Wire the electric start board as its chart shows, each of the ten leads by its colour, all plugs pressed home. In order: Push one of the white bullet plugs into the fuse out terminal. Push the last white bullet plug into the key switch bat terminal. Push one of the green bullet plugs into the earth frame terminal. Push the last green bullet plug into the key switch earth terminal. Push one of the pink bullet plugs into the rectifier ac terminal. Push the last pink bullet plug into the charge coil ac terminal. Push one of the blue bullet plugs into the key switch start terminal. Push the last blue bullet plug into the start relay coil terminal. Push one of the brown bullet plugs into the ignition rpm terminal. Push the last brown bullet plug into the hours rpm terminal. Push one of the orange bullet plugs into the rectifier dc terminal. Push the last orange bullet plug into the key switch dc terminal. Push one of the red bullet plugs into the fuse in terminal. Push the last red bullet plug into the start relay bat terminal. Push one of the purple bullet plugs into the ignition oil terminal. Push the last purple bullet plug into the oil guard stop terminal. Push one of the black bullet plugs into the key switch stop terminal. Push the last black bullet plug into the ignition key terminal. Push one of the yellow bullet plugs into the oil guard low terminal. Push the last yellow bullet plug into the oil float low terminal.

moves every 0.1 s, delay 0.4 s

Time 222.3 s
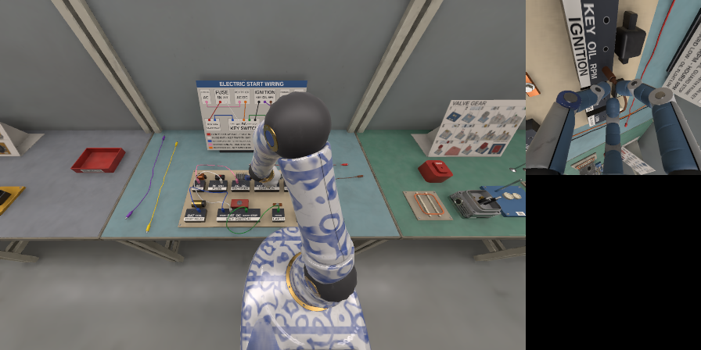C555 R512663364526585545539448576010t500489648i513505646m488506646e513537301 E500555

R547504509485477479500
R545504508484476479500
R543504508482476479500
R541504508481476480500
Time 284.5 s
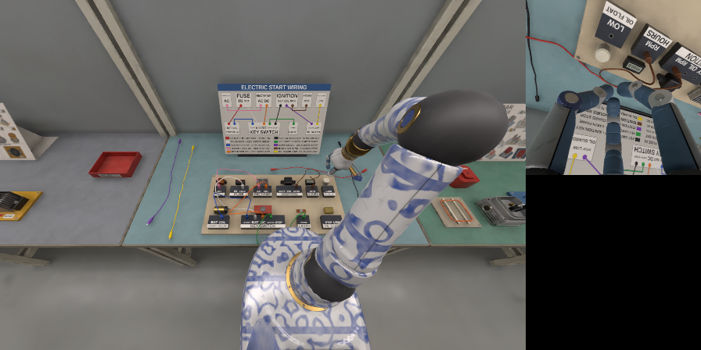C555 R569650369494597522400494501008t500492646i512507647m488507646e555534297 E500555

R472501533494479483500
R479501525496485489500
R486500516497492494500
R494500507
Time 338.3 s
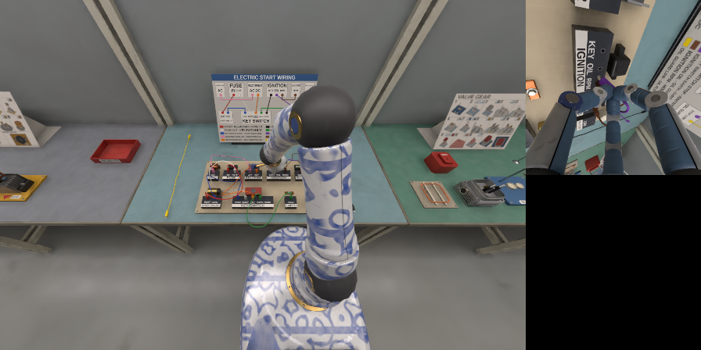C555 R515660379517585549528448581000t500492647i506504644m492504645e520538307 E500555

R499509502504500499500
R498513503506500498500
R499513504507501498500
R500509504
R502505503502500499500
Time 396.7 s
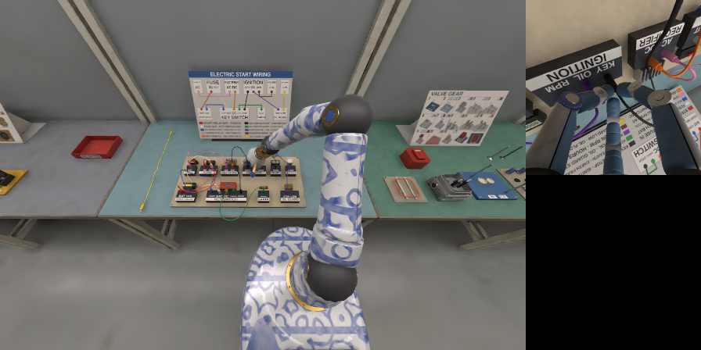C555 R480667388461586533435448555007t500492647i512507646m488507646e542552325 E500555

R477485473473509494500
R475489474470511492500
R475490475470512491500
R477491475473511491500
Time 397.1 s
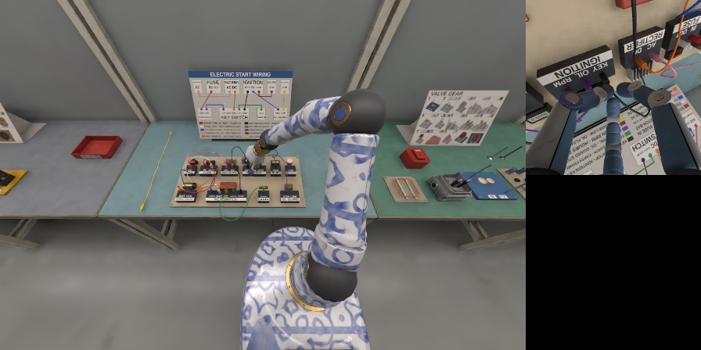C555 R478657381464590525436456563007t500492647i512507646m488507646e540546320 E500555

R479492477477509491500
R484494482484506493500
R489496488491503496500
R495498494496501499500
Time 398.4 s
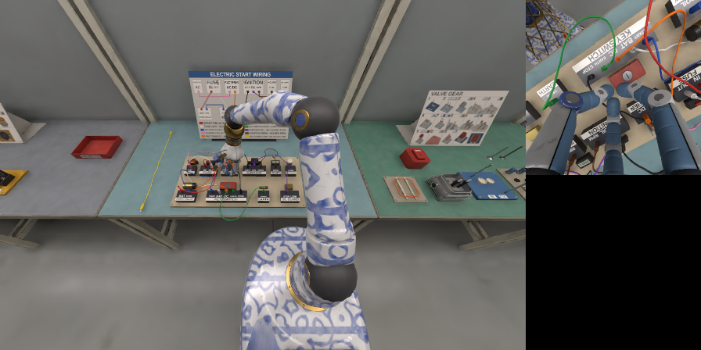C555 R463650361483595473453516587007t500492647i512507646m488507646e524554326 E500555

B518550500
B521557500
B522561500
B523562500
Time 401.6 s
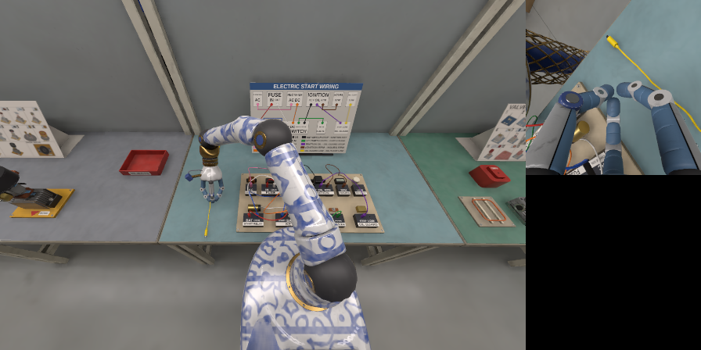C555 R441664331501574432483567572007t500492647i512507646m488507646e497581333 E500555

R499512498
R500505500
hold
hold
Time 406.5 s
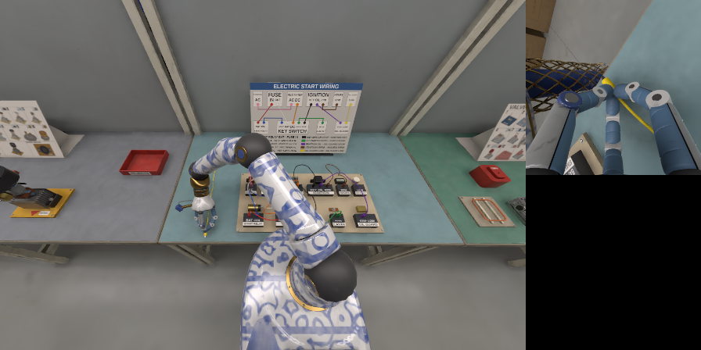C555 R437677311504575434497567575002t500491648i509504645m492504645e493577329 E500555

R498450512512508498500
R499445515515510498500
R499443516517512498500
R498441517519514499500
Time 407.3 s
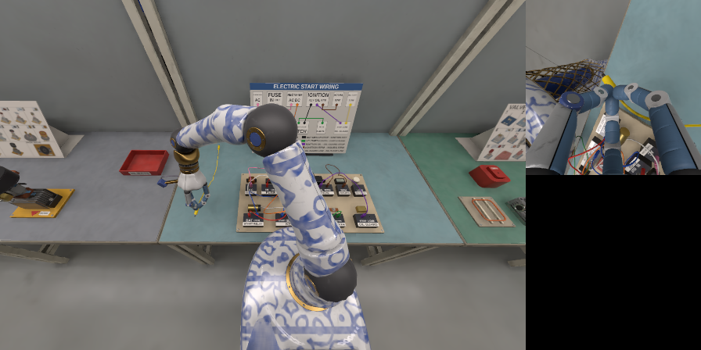C555 R436639322495593464520537591000t500492647i507504644m492502644e504544306 E500555

R496445520523518505500
R496446520523518506500
R495446520523517508500
R495447521523516509500
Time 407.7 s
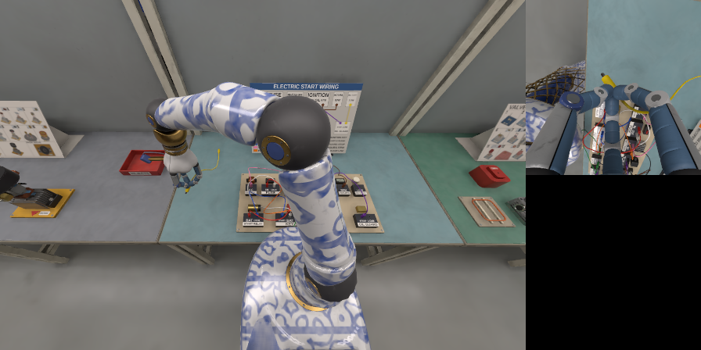C555 R434615331489599497542508590000t500492647i507504644m492502644e510533290 E500555

R495447522522516510500
R494447523522515512500
R494447523521514513500
R494447523520513513500
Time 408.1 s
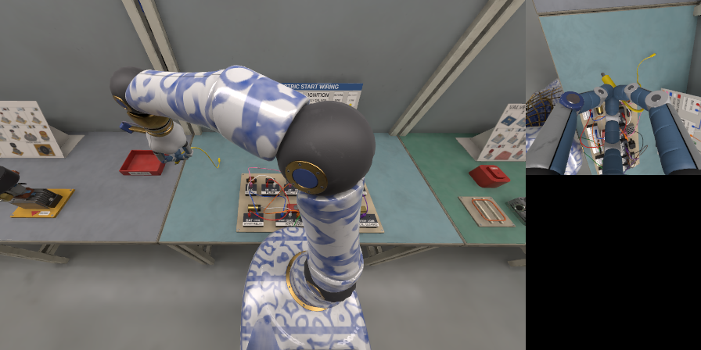C555 R432591341482593533565486575000t500492647i507504644m492502644e515528280 E500555

R494447523519512512500
R494450523517510512500
R495456520515508511500
R495463517513506509500
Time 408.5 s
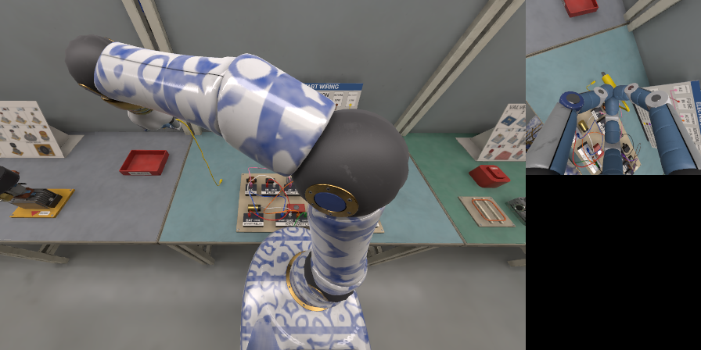C555 R430568352477574563582480553000t500492647i507504644m492502644e516527276 E500555

R495468515511505508500
R496472514510505507500
R497475513508504506500
R497477511507502505500
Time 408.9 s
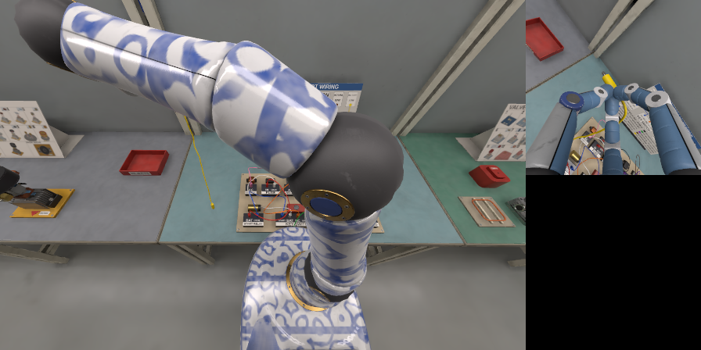C555 R427545362477552582592485536000t500492647i507504644m492502644e514528276 E500555

R498483508505501503500
R499489505503501502500
hold
R500498501
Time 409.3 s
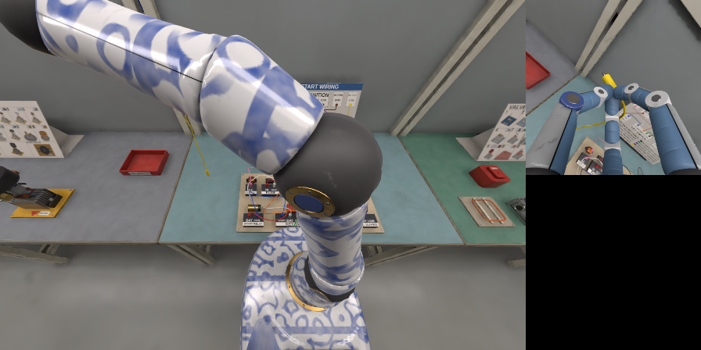C555 R426534367477542588595490529000t500492647i507504644m492502644e511529277 E500555

hold
R500500500
hold
hold
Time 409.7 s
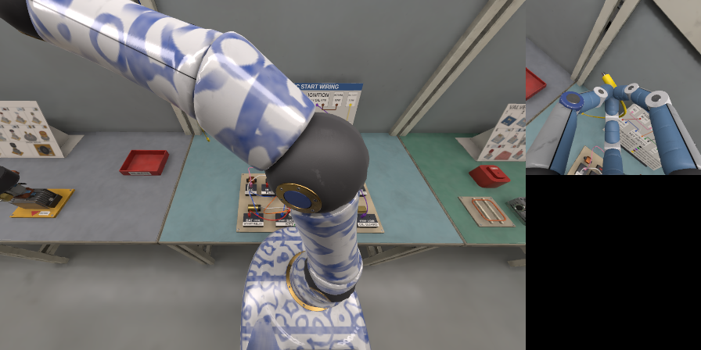C555 R426530369477538590596492528000t500492647i507504644m492502644e510529278 E500555

hold
hold
hold
hold
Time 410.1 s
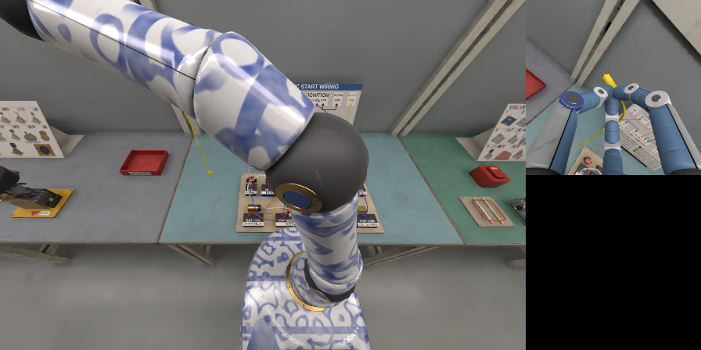C555 R426530369477538590596492528000t500492647i507504644m492502644e510529278 E500555

B500498500
B499493500
B498487500
B497481500
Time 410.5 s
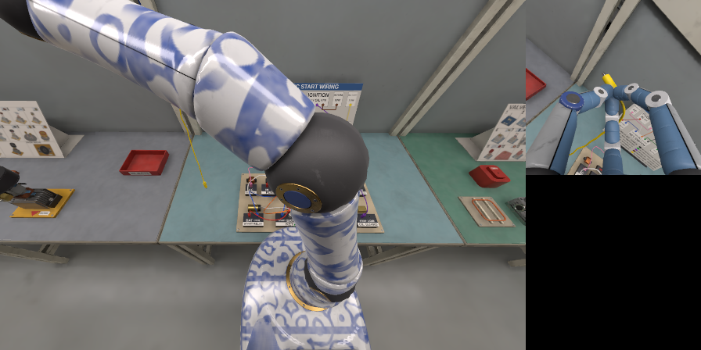C555 R426530369477538590596492528000t500492647i507504644m492502644e510529278 E500555

B496476501
B495472501
B494467501
B493462501
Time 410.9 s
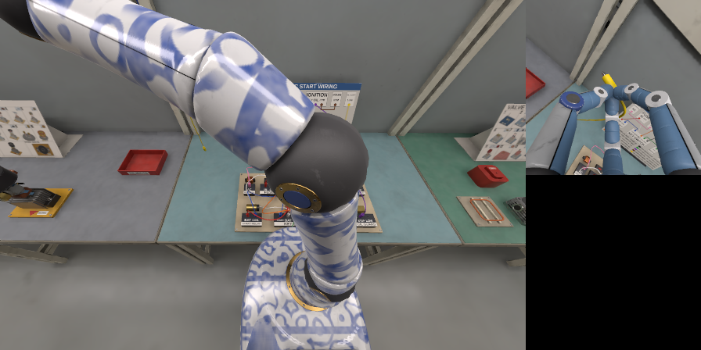C555 R426530369477538590596491528000t500492647i507504644m492502644e510529278 E500555

B493458500
B492454500
B492450501
B491447501
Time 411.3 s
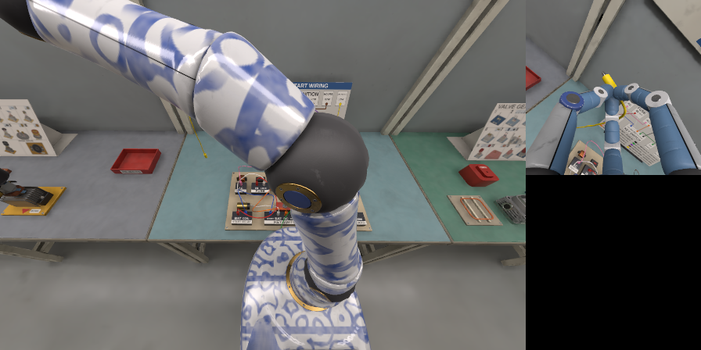C555 R426530369477538590596491528000t500492647i507504644m492502644e513529278 E500555

B491445501
B490443501
B490442501
B490441501
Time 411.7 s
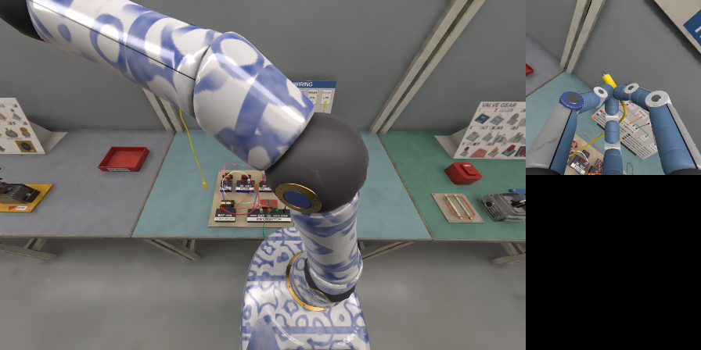C555 R426530369477538590596492528000t500492647i507504644m492502644e513530278 E500555

B490441501
B490440501
B491442501
B491442502
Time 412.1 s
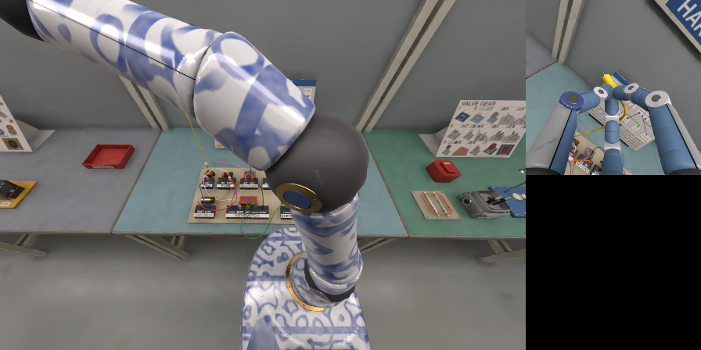C555 R426530369477538590596492528000t500492647i507504644m492502644e513529278 E500555

B490444501
B490446501
B491449501
B492452501
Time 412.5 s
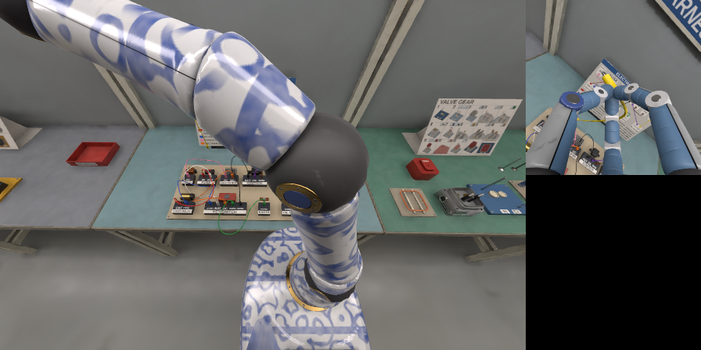C555 R426530369477538590596492528000t500492647i507504644m492502644e510529278 E500555

B493455501
B493459501
B494464500
B495468500
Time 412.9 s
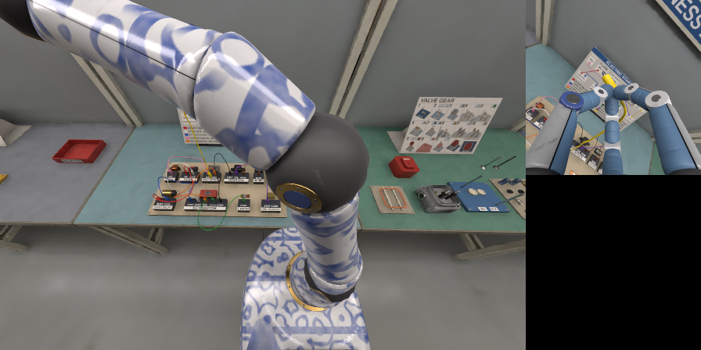C555 R426530369477538590596492528000t500492647i507504644m492502644e513529278 E500555

B496474501
B496479501
B497484500
B498488500
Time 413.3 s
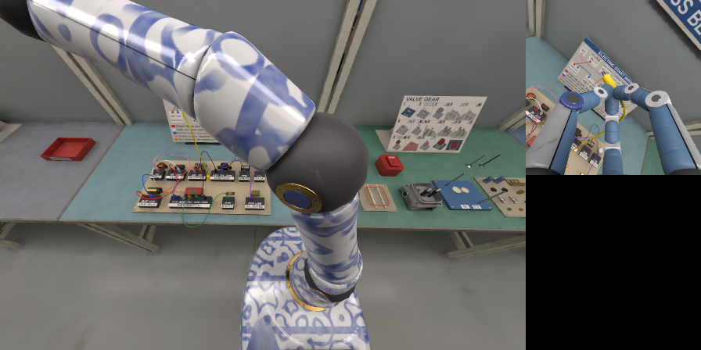C555 R426530369477538590596492528000t500492647i507504644m492502644e512530278 E500555

hold
hold
hold
hold
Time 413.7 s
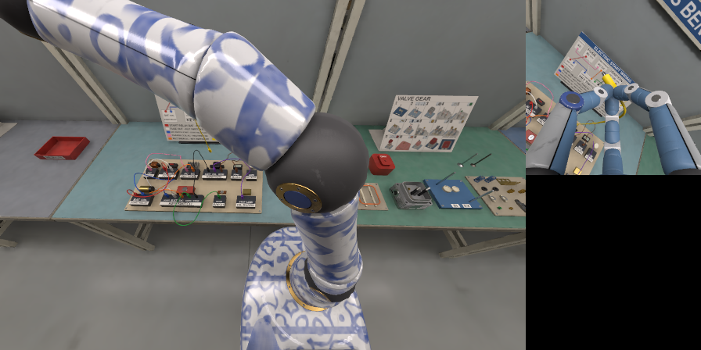C555 R426530369477538590596492528000t500492647i507504644m492502644e510530278 E500555

hold
hold
hold
hold
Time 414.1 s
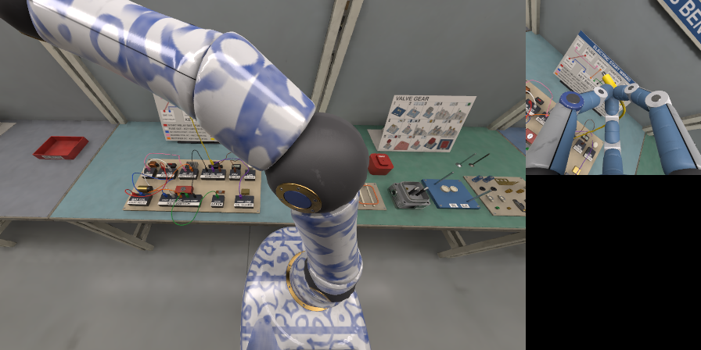C555 R426530369477538590596491528000t500492647i507504644m492502644e510529278 E500555

hold
hold
hold
hold
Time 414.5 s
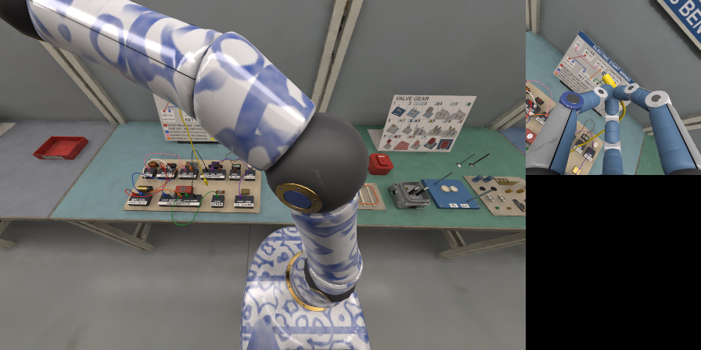C555 R426530369477538590596492528000t500492647i507504644m492502644e510529278 E500555

hold
hold
hold
hold
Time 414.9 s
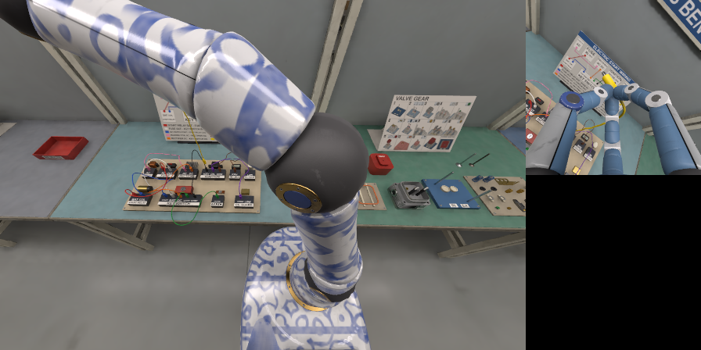C555 R426530369477538590596492528000t500492647i507504644m492502644e510529278 E500555

hold
hold
R503500502
R507500504
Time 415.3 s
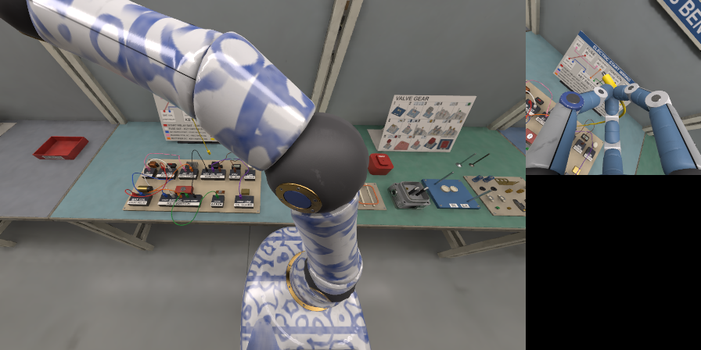C555 R426530369477538590596492528000t500492647i507504644m492502644e510529278 E500555

R514501509500501500500
R520502512
R524503515499501500500
R527502517499502500500
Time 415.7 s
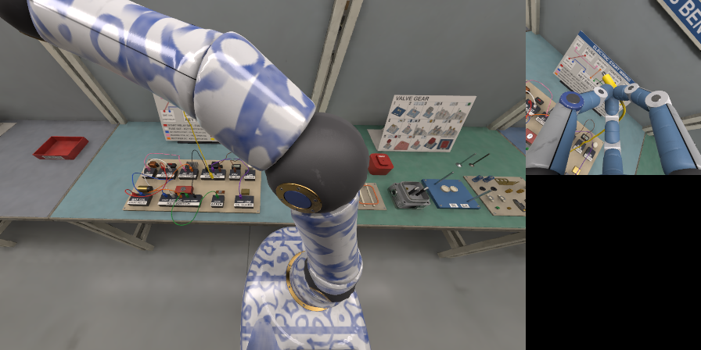C555 R426530369477538590596492528000t500492647i507504644m492502644e511529278 E500555

R530503520500503500500
R534503522500503500500
R542504525499503500500
R549504529499503500500
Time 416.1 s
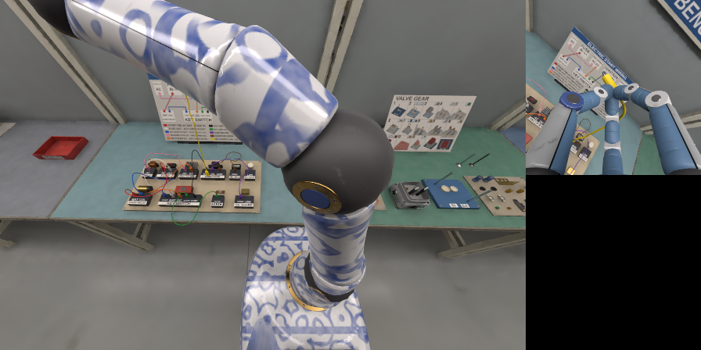C555 R435531375478538590596492527000t500492647i507504644m492502644e516528277 E500555

R554505532500504500500
R555505532500505500500
R557505531499505499500
R559505532499506499500
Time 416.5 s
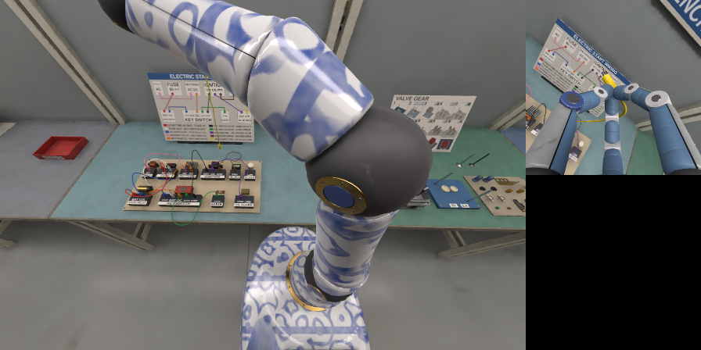C555 R451533385482539591597492522000t500492647i507504644m492502644e523526276 E500555

R559505530500506500500
R560506529500506500500
R560507526501506500500
R559511525501506500500
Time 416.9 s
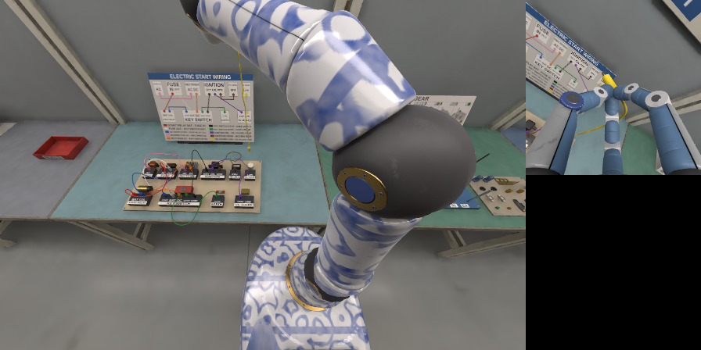C555 R475535399489539591598492516000t500492647i507504644m492502644e527526276 E500555

R556518520500505498500
R552524515498505497500
R544528508497503495500
R536532503495502493500
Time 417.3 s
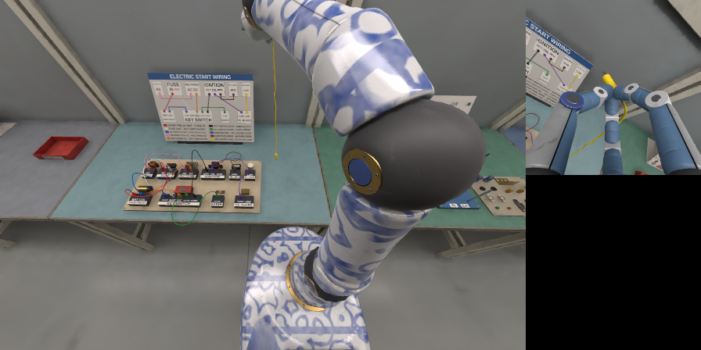C555 R501538411496539592599492507000t500492647i507504644m492502644e530526278 E500555

R529535498494501492500
R524536496494501492500
R518542491494500491500
R510548486492498490500
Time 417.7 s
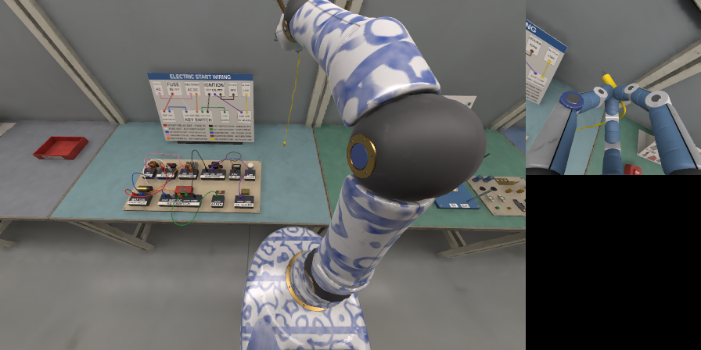C555 R523551417505543590599485502000t500492647i507504644m492502644e532526280 E500555

R500551479490496488500
R492553474488495486500
R485552471487494486500
R480551469487494487500
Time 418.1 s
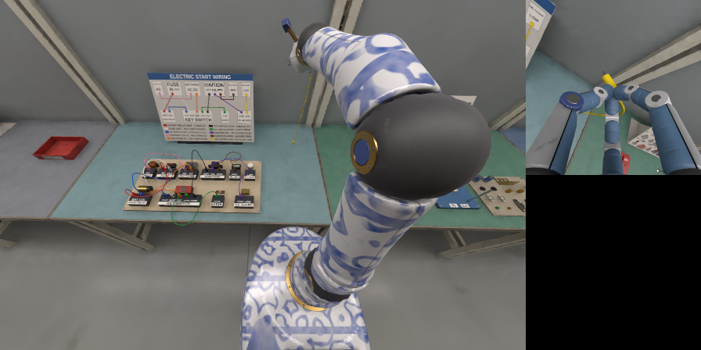C555 R531567414510549587596474504000t500492647i507504644m492502644e532526279 E500555

R476548468487494488500
R473547466487493488500
R471545465487493488500
R470544464488493489500
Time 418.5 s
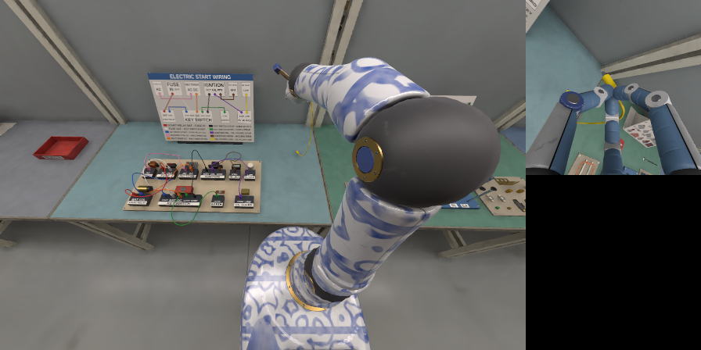C555 R527589403514560579589457517000t500492647i507504644m492502644e532525277 E500555

R468542464488492490500
R467540464488492490500
R466539463488493491500
R465538462489493492500
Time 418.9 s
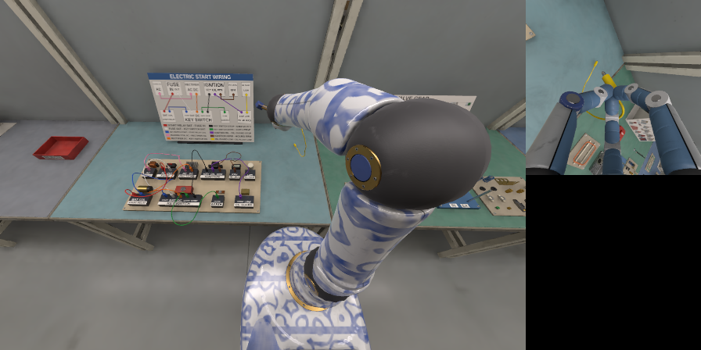C555 R515612386519571568575445536000t500492647i507504644m492502644e528526278 E500555

R464538462489493493500
R465538462490494493500
R468536466491494494500
R472534470492495495500
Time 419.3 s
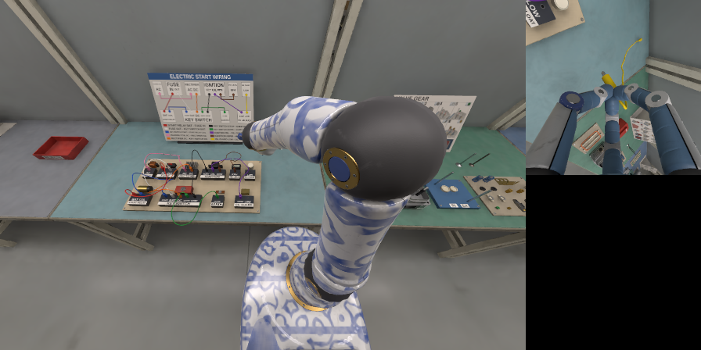C555 R502627372522578559564443551000t500492647i507504644m492502644e522527281 E500555

R477530475493496496500
R480525479494497497500
R482522480495497498500
R483520481496497498500
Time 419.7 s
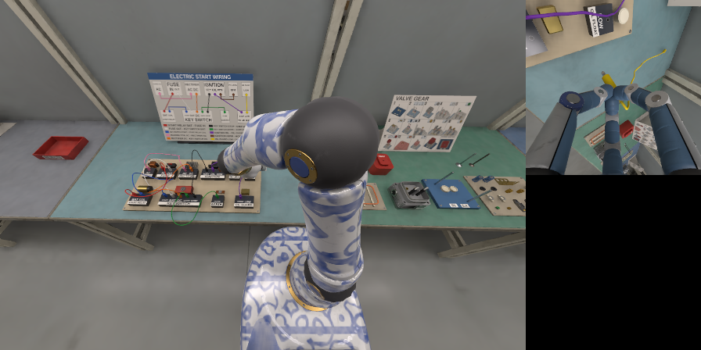C555 R487645354525583550551445565000t500492647i507504644m492502644e511532287 E500555

R486518484497497499500
R490516489498498499500
R495511495
R498506498499500500500
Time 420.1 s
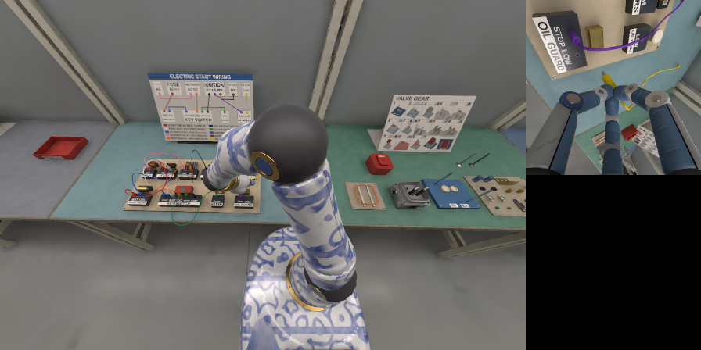C555 R480654346527585546547447571000t500492647i507504644m492502644e502536290 E500555

hold
hold
hold
hold
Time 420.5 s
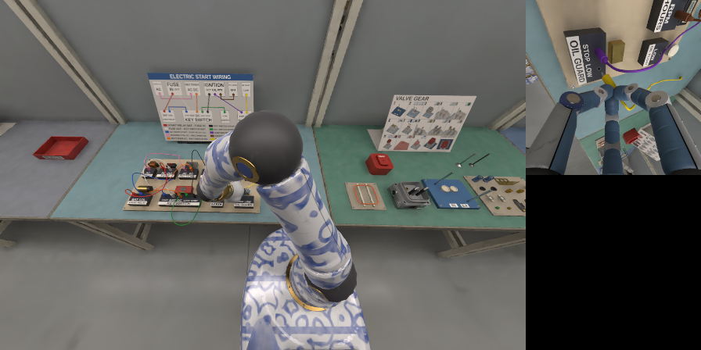C555 R476660342527585544544448573000t500492647i507504644m492502644e498539292 E500555

hold
R501500500
hold
R501500500
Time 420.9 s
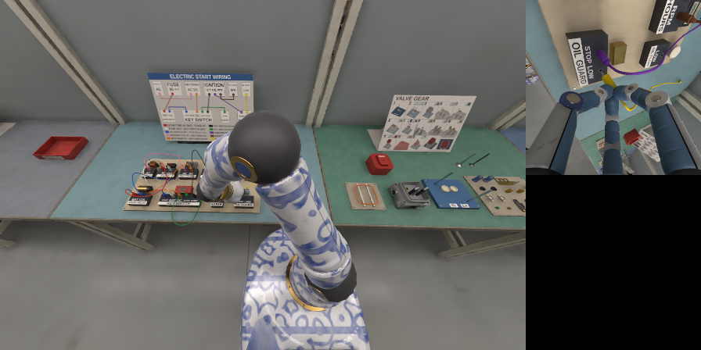C555 R476660342527586544544448573000t500492647i507504644m492502644e498538292 E500555

hold
hold
hold
hold
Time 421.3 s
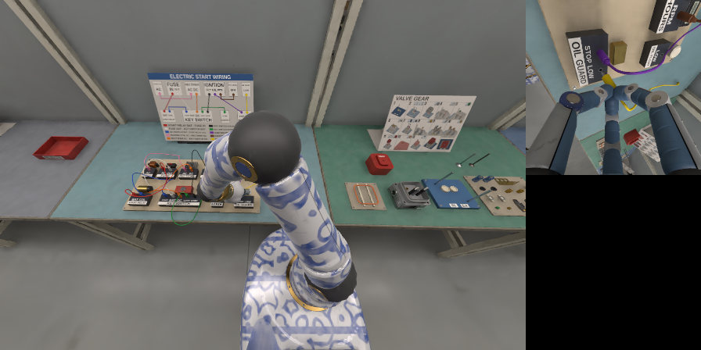C555 R476660342527586544544448573000t500492647i507504644m492502644e498539292 E500555

hold
hold
hold
R502504501
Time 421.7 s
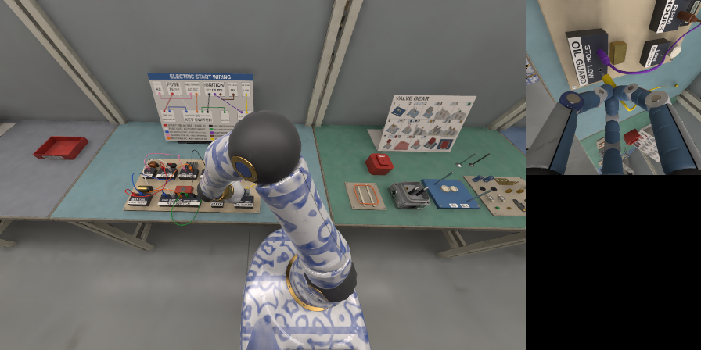C555 R476660342527586544544448573000t500492647i507504644m492502644e498538292 E500555

R504508502
R506510503
R507510503500499501500
R506508502
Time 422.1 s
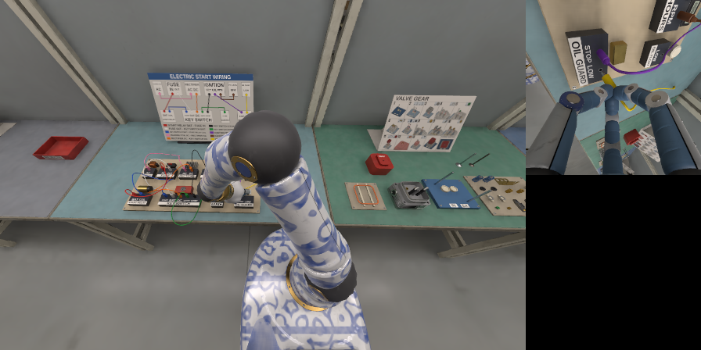C555 R476660342527586544544448573000t500492647i507504644m492502644e498539292 E500555

R504506501
R504505501
R504504502
R504503502
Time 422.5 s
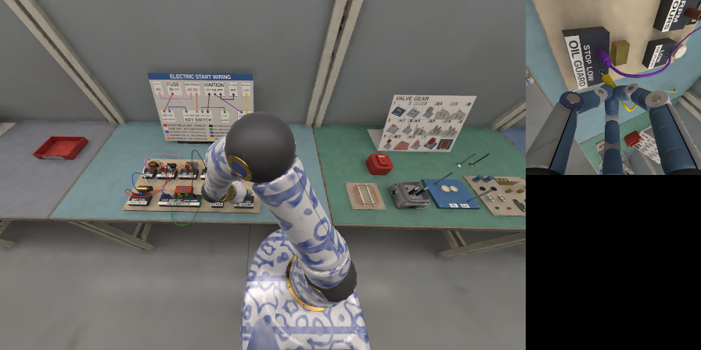C555 R479664344526586544544449574000t500492647i507504644m492502644e497540294 E500555

R504504502
R504504501
R503504501
R500503499
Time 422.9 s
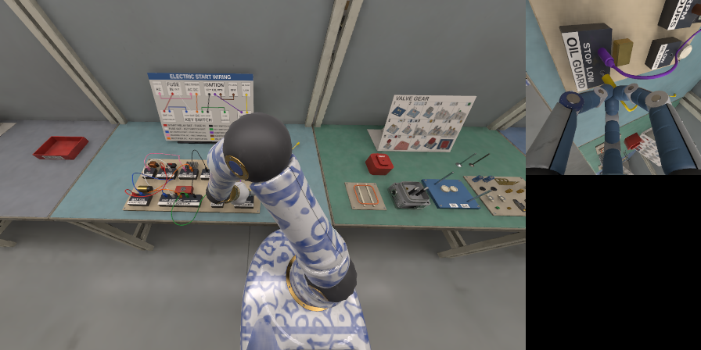C555 R480667344526586544544449574000t500492647i507504644m492502644e496541294 E500555

R495502497
R492502496t500500499
R492502496
R495502498
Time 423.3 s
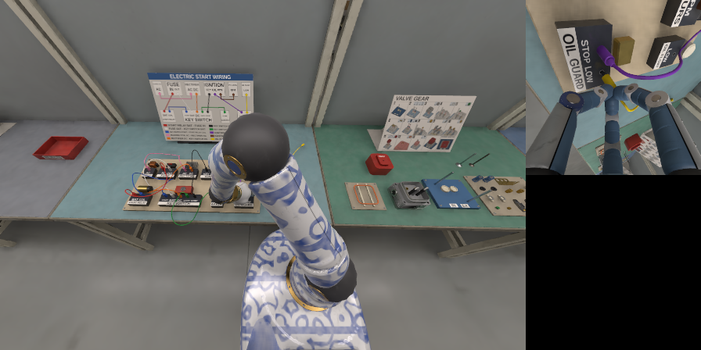C555 R482668345526586544544449574000t500492647i506504644m492502644e495542295 E500555

hold
R499502500500500500500t500501500
hold
hold
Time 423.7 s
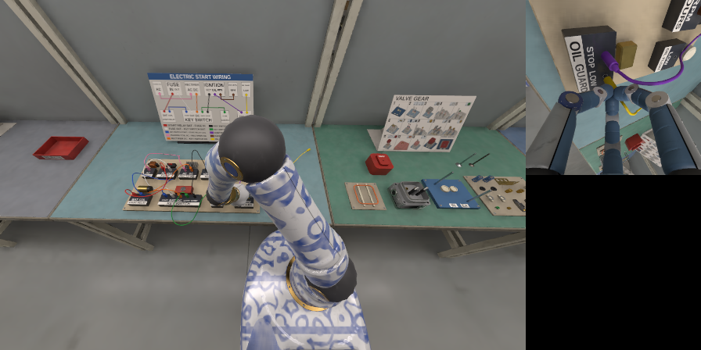C555 R479669343526586544544449574001t500491647i506505644m491503644e494542295 E500555

hold
hold
hold
R500505501
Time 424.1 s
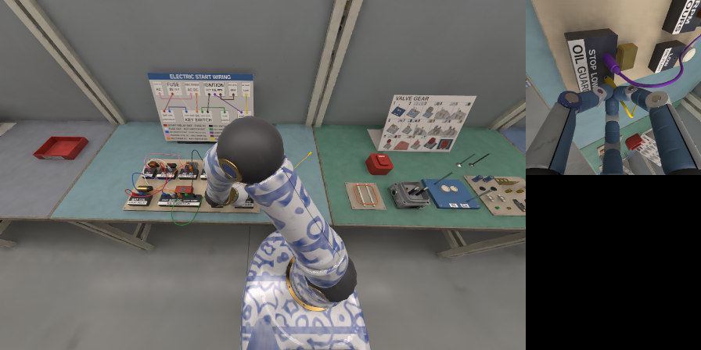C555 R479669343527586544544448573001t500491647i506505644m491503644e493543295 E500555

R499508500
R499509500
R499510500
R499509500
R499508500
